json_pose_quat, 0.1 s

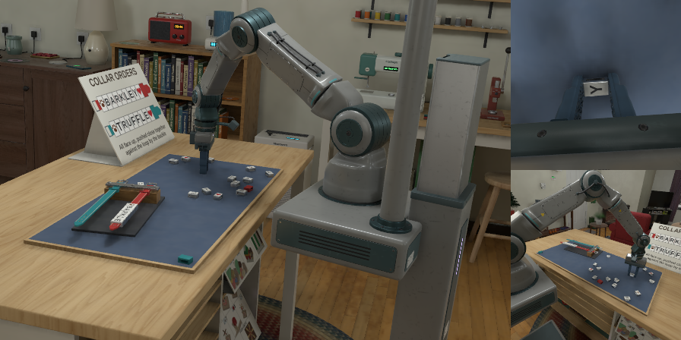R 589 -219 22, 0 -1 -100, -40 92 0, 27. Camera -403 1466 601, 42 -86 -28, -89 -45 6
{"arm": {"position": [0.589, -0.219, 0.022], "rotation": [0.003, 0.205, -0.979, 0.002], "gripper": 0.027}}

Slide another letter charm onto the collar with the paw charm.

{"arm": {"position": [0.588, -0.218, 0.030], "rotation": [0.003, 0.208, -0.978, 0.004], "gripper": 0.017}}
